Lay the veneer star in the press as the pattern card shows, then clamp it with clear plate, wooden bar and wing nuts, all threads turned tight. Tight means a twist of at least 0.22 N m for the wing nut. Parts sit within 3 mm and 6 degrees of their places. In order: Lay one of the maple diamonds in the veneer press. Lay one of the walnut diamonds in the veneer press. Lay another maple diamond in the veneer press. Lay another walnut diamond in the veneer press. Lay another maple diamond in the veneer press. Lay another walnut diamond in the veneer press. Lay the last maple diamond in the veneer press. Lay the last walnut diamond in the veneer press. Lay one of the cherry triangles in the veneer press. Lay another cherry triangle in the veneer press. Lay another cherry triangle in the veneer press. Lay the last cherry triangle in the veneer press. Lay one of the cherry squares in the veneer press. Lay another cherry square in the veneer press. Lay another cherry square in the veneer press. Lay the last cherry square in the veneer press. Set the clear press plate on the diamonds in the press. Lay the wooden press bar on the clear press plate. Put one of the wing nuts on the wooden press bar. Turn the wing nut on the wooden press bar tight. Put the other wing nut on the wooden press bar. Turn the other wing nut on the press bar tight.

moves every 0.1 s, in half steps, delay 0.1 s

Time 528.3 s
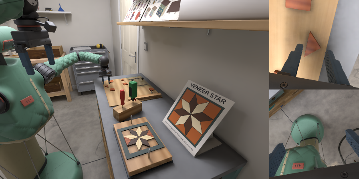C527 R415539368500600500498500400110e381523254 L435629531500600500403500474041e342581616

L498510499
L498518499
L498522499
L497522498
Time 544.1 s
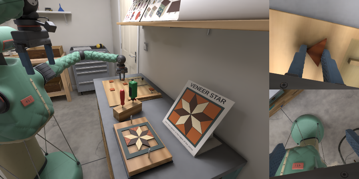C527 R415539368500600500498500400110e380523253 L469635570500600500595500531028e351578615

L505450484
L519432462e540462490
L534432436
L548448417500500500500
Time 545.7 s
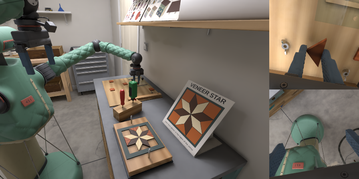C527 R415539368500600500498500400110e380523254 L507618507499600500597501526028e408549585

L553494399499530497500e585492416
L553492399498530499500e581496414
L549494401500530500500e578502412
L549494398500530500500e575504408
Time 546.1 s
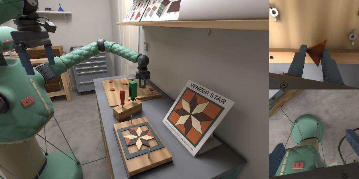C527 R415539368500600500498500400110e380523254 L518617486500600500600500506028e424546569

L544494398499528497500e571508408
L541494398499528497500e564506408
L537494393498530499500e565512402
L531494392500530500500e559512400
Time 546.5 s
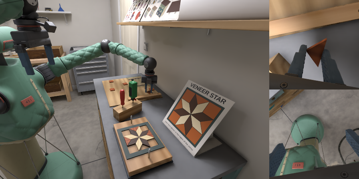C527 R415539368500600500498500400110e380523254 L530616461500600500598500482028e440546546

L522496391500530500500e555512400
L515494391499530497500e549516405
L501496391499530497500e541512410
L484498392498530499500e534510417
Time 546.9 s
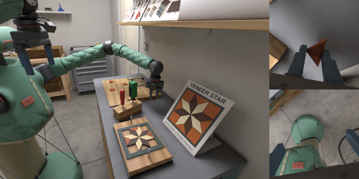C527 R415539367500600500498500400110e380523254 L534616440500600500593500463028e447546532

L470496391500530500500
L465496395500530500500
L464498394498530499500e526514422
L465500392498528499500e524514418
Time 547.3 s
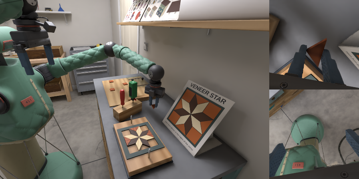C527 R414539367500600500498500400110e380522254 L530616417500600501583500444028e453546517

L464498389500530500500e522512410
L466498393500530500500e521514409
L466498393498530499500e518516409
L467498396498528499500e516520408
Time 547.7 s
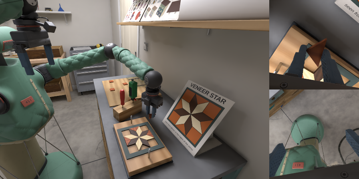C527 R415539367500600500498500400110e380522254 L523616394500600501568500427028e456547501

L466498393500530500500e513522402
L468498391500530500500e510522395
L470506395498530499500e508524398
L470516398498528499500e505530399
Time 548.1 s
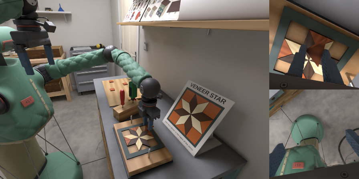C527 R415539367500600500498500400110e380522254 L516617371500600501551501414028e458548483

L475524420498524499500
L484530454500516500500
L494522484498508499500
L497512498
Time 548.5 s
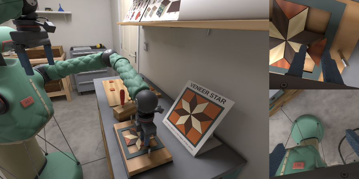C527 R415539367500600500498500400110e381522254 L512622354500600500536500407028e459552469

hold
hold
hold
hold
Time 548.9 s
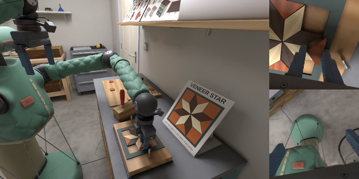C527 R414539368500600500498500400110e381522254 L512624354500600499535499406028e459554469

hold
L498496506
hold
L497496505
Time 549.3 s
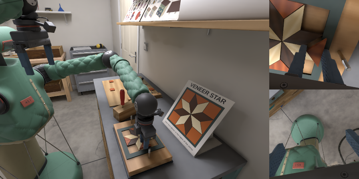C527 R415539367500600500497500400110e381522254 L512624354500600500535499406028e459554469

hold
hold
L497504501
L496510502500502500500
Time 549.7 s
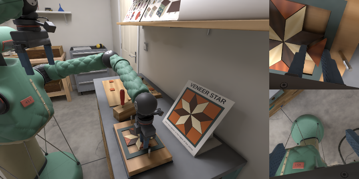C527 R415539367500600500498500400110e381522254 L512624354500600500535499406028e459554469

L496512502
L496508502
hold
L497498505
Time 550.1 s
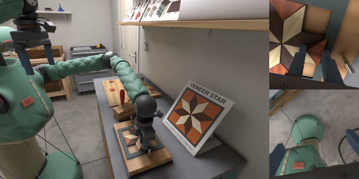C527 R415539367500600500498500400110e381522254 L511627354500600500534500406028e459555469

hold
L497498505
L495500504
L498502503
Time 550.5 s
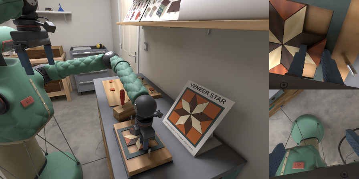C527 R414539368500600500498500400110e381522254 L511627354500600500534500406028e459555470

hold
hold
hold
L496496502500500500526
hold
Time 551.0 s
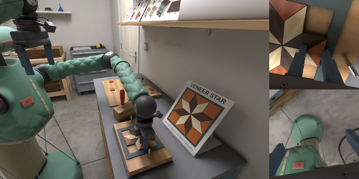C527 R415539367500600500498500400110e381522254 L511627355500600500534500406028e459556470

hold
hold
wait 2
L499488502
L496472502e498496485
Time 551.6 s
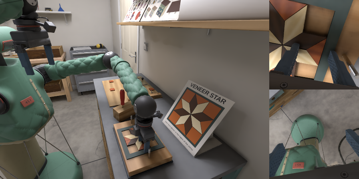C527 R415539367500600500498500400110e381522254 L511627355500600500534500406054e459555470

L482456513e496482502
L460444533e495470530
L439450554500498500500e495472559
L425470568e495476571
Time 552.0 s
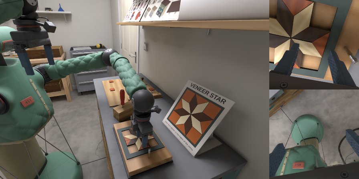C527 R415539367500600500498500400110e381522254 L507620357500600500534500406054e458550474

L416488575
L415498574
L415502574
L418502573e489492573
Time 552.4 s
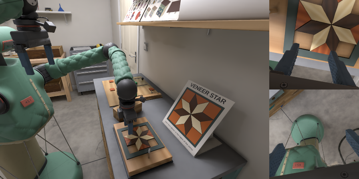C527 R414539368500600500498500400110e381522254 L491617372501600500535499406054e456544493

L417500577502498501500e485490576
L419498579e483492575
L422500581499498502500e481498578
L424498585499498502500e477498580
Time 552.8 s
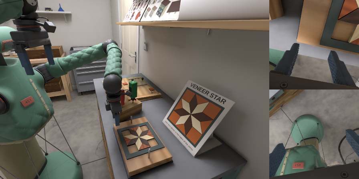C527 R414539367500600500498500400110e380522254 L472617389501600500535500406054e451539515

L428496587e474500581
L430496591e470500583
L440494594e465502587
L450490601501498503500e459506593
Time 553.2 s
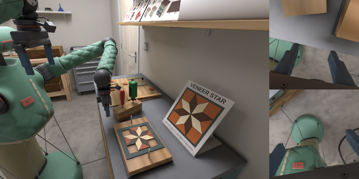C527 R415539368500600500498500400110e380522254 L459617405501600500536499407054e446538528

L464488605e453510598
L479490610
L491494613
L501496610502498501500
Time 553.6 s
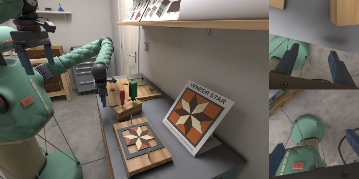C527 R414539368500600500498500400110e380523254 L452615427500600499537499407054e435539550

L509498612e438526593
L514500611e436528589
L515502610500498500500e434532584
L518504609e433534578
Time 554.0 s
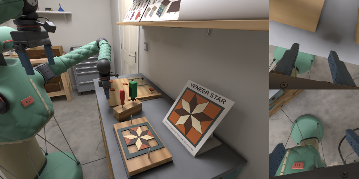C527 R415539368500600500498500400110e380523254 L454616452500600500538500407054e418546575

L521504608e433534571
L522504609e434538567
L524504611e433534559
L525504606501498498500
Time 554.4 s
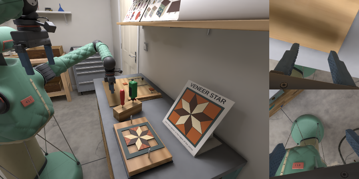C527 R415539368500600500498500400110e380523254 L459617475500600499538499408054e402553590

L527504605
L526504604
L526506607e447530535
L528506604503498499500e453524529
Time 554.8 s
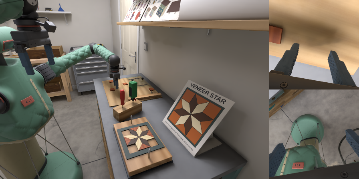C527 R415539368500600500498500400110e380523254 L465619498500600499539499408054e388560601

L528506604e455522526
L527506603
L528504604
L527508605
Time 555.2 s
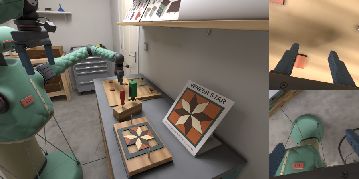C527 R415539368500600500498500400110e380523254 L470620517500600500540500408054e379564605

L526514600500498500500
L523522593e476518511
L519526574e487510506
L511526545
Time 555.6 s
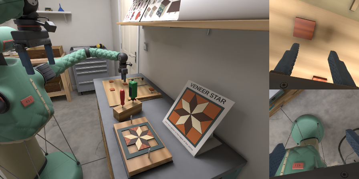C527 R415539368500600500498500400110e380523254 L476624539500600499540499409054e371570609

L506520520
hold
L498500499
hold
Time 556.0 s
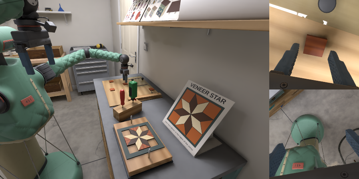C527 R415539368500600500498500400110e380523253 L478629545500600499540500409054e369572610

hold
hold
hold
L497496493
hold
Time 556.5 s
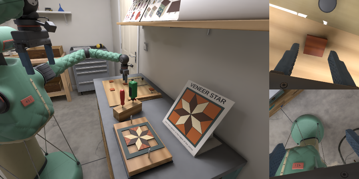C527 R415539368500600500498500400110e380523254 L478629545500600500541500409054e369572610

hold
hold
L498502499
L498510499
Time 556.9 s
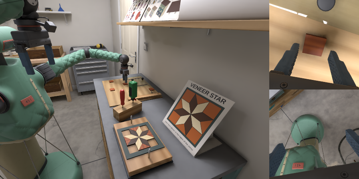C527 R415539368500600500498500400110e380523254 L478629545500600500541500409054e369572610

L499518497
L498522496
L498520496
L498512499
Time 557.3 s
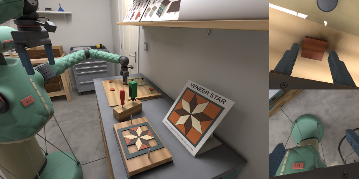C527 R415539368500600500498500400110e380523254 L478633545500600499541500409054e370573610

R497498498 L498504499
hold
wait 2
L498496499500500500460
L498498499500500500460
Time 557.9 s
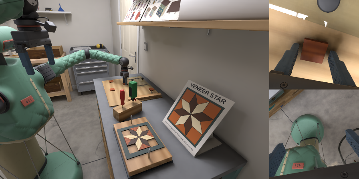C527 R415539368500600500498500400110e380523254 L478635545500600500541500409054e370573610

L498498499501500498460
L497496498501500498460
L497494498500500500490
L499496497500500500490
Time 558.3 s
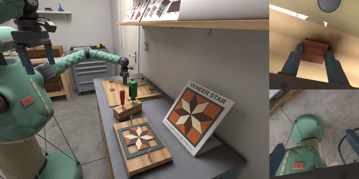C527 R415539368500600500498500400110e380523254 L478635545500600500541500409041e369573610

L499488497500500500490
L499472497
L509454482
L526442460e553464477
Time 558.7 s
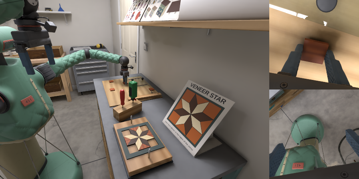C527 R414539368500600500497500400110e380523254 L479631544500600499541499409041e370572610

L545442434
L557456418
L561474408
L563484410e602466442
